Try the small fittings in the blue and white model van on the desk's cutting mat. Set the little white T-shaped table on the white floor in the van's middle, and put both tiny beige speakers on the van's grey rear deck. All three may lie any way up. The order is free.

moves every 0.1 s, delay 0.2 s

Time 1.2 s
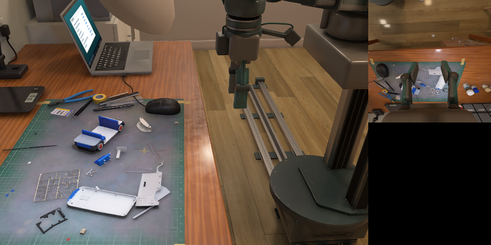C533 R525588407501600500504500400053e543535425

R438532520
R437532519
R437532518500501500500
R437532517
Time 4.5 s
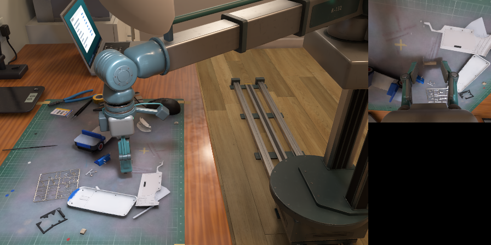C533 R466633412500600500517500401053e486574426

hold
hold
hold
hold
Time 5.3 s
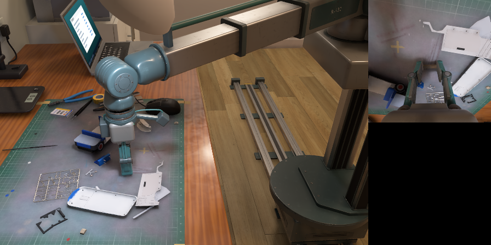C533 R466636412500600500517500401032e486578426

R496469507500491500500
R492460513500484500500
R489463517500482500500
R489473518500485500500
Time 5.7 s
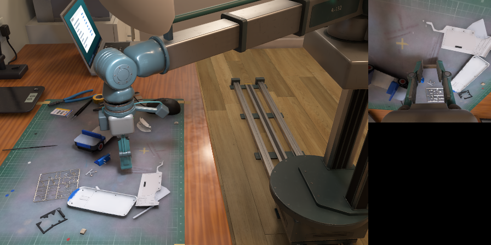C533 R465630413500600500522500402032e486574427

R492485512500490500500
R495493507
hold
hold
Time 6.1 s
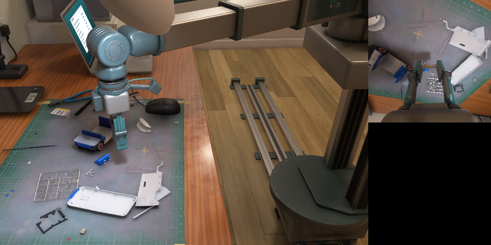C533 R462622418500600500537500407032e483565431

hold
R500500500
R500500501
R497500504
R493499511500497500500
R486498522500487500500
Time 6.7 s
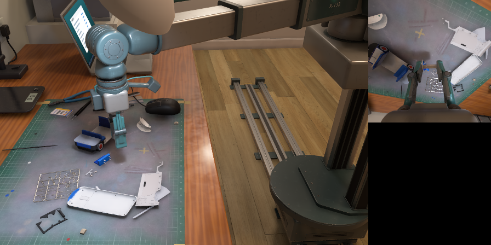C533 R461621418500600500538500407032e483564432

R479497532500475500500
R474497540500462500500
R470498545501454500500
R470500547501454500500
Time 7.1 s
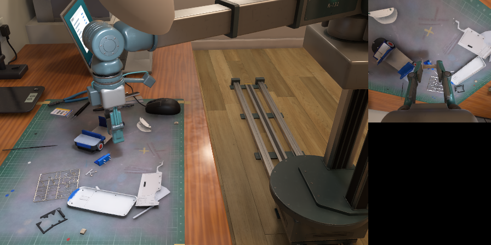C533 R458621424500600500548500412032e479564437

R471505545501458500500
R478516534500470500500
R485527522
R492531512500492501500
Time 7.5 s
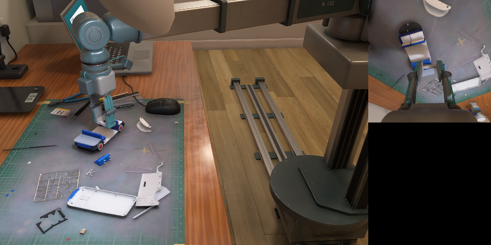C533 R448621439500600500584500445032e471564449

R497528505
R499519502
R500513500500500500500
R500507500
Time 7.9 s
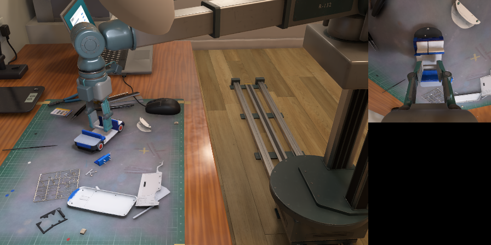C533 R445629444500600500591500459032e467571454

R500504500500500500512
R500501500500500500500
hold
R500500500
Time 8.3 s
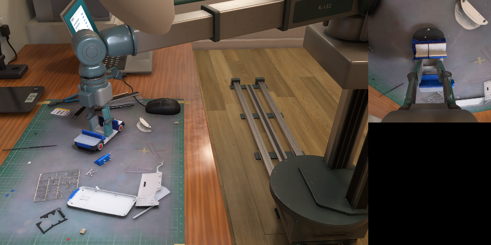C533 R445633444500600500591500459032e467574454

hold
hold
R500494500
R501486500
R502473500
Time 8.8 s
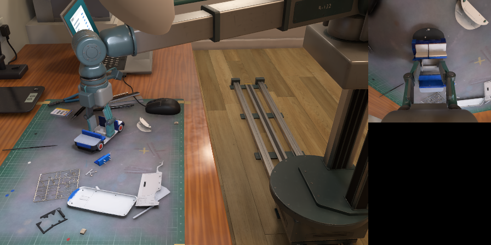C533 R445633444500600500591500459044e467575454

R505465501500501500483
R516468505500506500500
R529478510500512500500
R545491516500523500500
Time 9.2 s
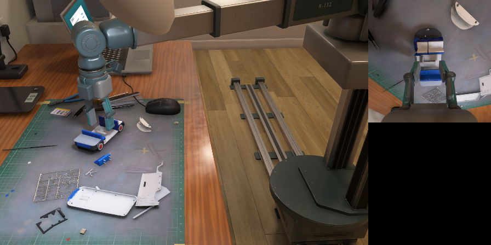C533 R445626444500600500591500459044e468569455

R556500520500534500500
R562505522500542500500
R565507523500546500500
R565508523500548500500
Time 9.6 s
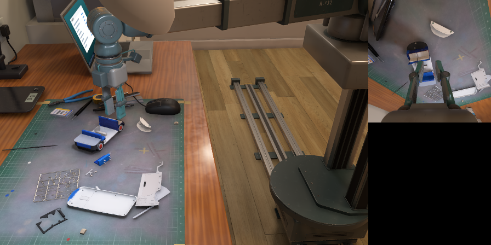C533 R457621449500600500580500440027e480564459

R565508523500547499500
R562508522500540499500
R556508520500530499500
R542509515500519500500
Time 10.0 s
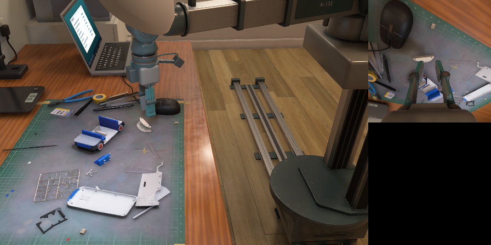C533 R478623456499600500540500408027e501566466

R527509510
R514508505
hold
hold
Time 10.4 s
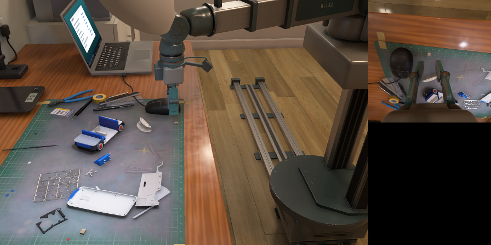C533 R493626461500600500514500401027e516569472

hold
R500500500
hold
R500500500
R500504500500501500500
R500509499500502500500
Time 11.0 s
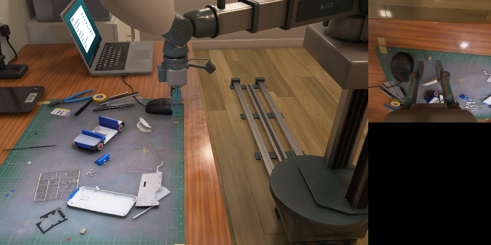C533 R495627462500600500513500401027e517570473

R500517499500503500500
R500522499500503500500
R500521500
R499517500
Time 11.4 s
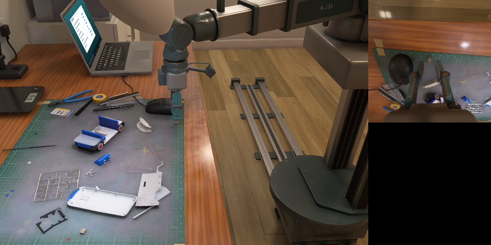C533 R495631462500600500511500401027e517572472

R500511500
R500506500500500500480
R500503500
hold
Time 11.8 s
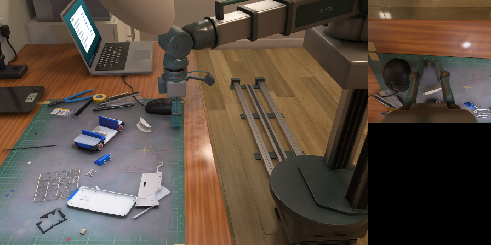C533 R495636462500600500510500400027e517577472

hold
hold
R500500500500500500497
hold
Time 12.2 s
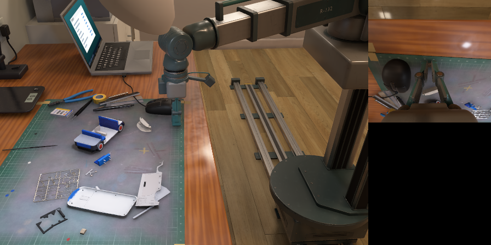C533 R495636461500600500510500400008e517577472

hold
R500499500
R500492500
R499483499500499500500
R493470495500491500500
